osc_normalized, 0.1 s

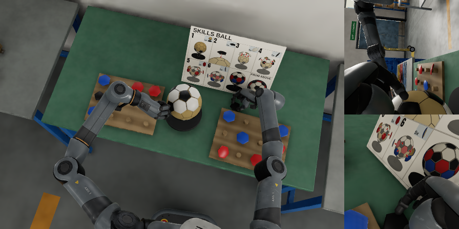R 720 -159 795, -29 35 -89, 88 47 -10, 12, tips 16 27 123, 25 67 124, 6 44 65, -13 41 58. L 579 160 1003, 44 -60 -67, 69 70 -19, 14, tips 17 -25 123, 25 -67 125, 6 -44 75, -13 -40 67. Base. Camera 103 66 2334, 32 5 -95, 14 -99 0

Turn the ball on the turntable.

[0.000, 0.000, 0.000, 0.000, 0.000, 0.000, 1.00, 0.000, 0.000, 0.000, 0.000, 0.000, 0.000, 0.000, 0.006, -0.010, 0.000, 0.000, 0.000, -0.008, 0.012, 0.015, 0.010, 0.022, 0.035, 0.71, 0.000, 0.000, 0.000, 0.000, 0.000, 0.000, 0.000, 0.000, 0.000, 0.000, 0.000, 0.000, 0.000, 0.000, 0.000]
